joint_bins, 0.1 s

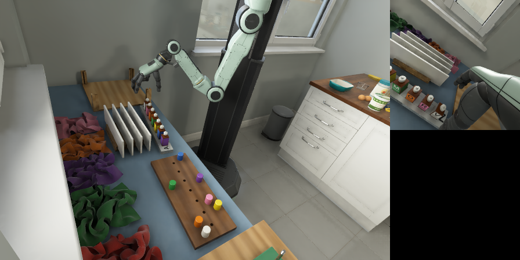R joints 69 5 129 15 -99 -18, 311 -398 149, 1 -2 -100, 73 -69 2, 108, tips 20 -7 149, 31 120 150, 8 121 150, -14 48 80. Torso joints 630. Base. Camera 1262 152 709, -79 -20 -58, -36 92 17

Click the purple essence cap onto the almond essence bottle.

118 125 134 122 126 136 199 128 131 128 128 125 128 128 125 128 128 128 128 128 128 128 128
